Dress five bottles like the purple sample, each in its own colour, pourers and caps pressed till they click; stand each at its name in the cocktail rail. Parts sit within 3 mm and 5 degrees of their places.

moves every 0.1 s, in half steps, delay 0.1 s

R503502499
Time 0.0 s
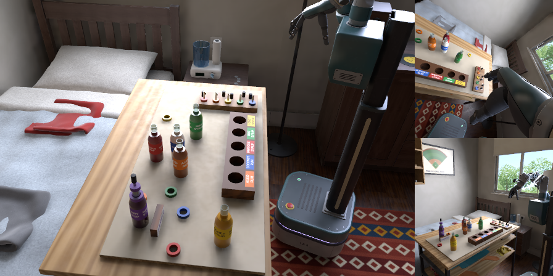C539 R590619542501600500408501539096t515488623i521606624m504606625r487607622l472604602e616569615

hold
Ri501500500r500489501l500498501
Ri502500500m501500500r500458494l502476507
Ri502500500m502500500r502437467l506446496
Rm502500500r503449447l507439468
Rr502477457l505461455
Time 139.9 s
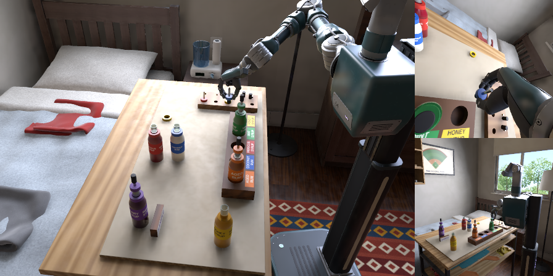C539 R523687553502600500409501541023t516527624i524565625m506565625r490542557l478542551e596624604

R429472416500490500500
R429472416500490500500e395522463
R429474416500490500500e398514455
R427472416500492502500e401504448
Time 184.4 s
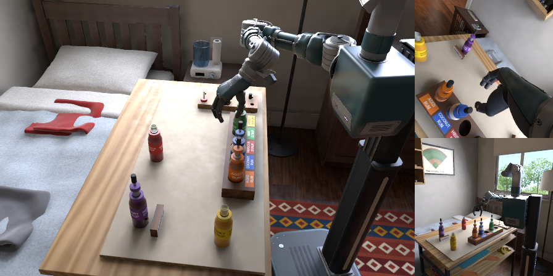C539 R524663493500600500404501473041t515519624i524575626m507575625r490541566l478539559e555631584

R507498614500514500500e623476589
R507498614502514500500
R509498612502514500500
R509498612500514500500
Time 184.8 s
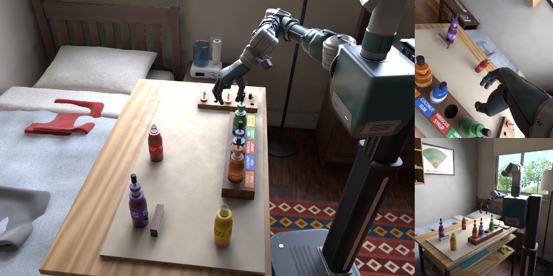C539 R525663517501600500402501483041t515519624i524575626m507575625r490541566l478539559e580626600

R507498612500516500500
R507498614500516500500
R507498612502514500500
R507498614502514500500
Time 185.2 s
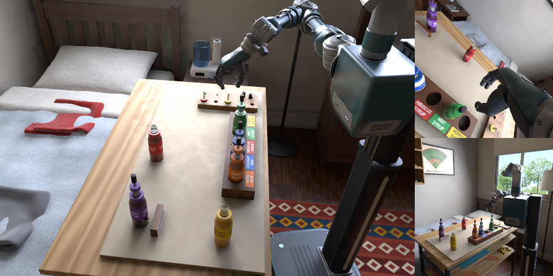C539 R526662540501600500400501493041t515519624i524575626m507575625r490541566l478539559e607620605

R507498614500516500500e603482498
R507500614500516500500e588488493
R507502612500516502500e573490489
R507512610502520500500e557488489
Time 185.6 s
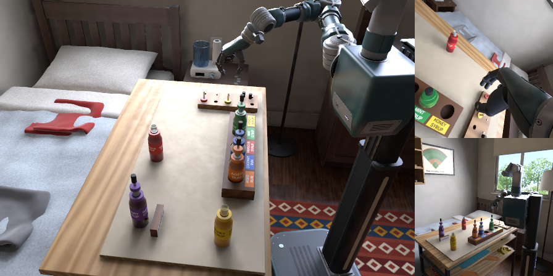C539 R527662564501600500400501504041t515519624i524575626m507575625r490541566l478539559e625616604

R506526606500522500500e549490490
R504552594500518500500e535492493
R504576580502510502500e523494494
R502596554502506500500e504498499
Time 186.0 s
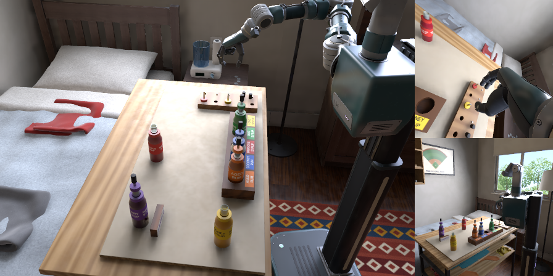C539 R528669585501600499401501517041t515519624i524575626m507575625r490541566l478539559e632615603

R503606534502506500500e492502503
R500610514
R501604504500504502500
R501584496500504500500
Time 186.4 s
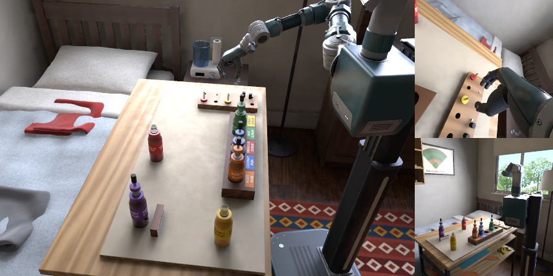C539 R529690592501600500402501520041t515519624i524575626m507575625r490541566l478539559e628616604

R501560496
R501534496
R502518498
hold
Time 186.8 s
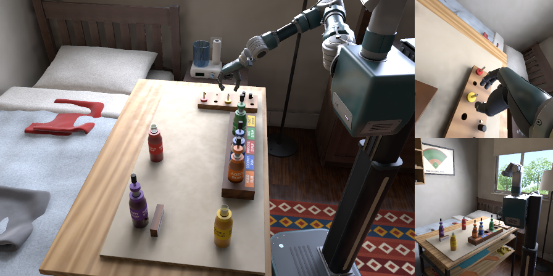C539 R529701592501600499402501521041t515519624i524575626m507575625r490541566l478539559e625617604

R500502498
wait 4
R501502496
hold
hold
hold
R499508496
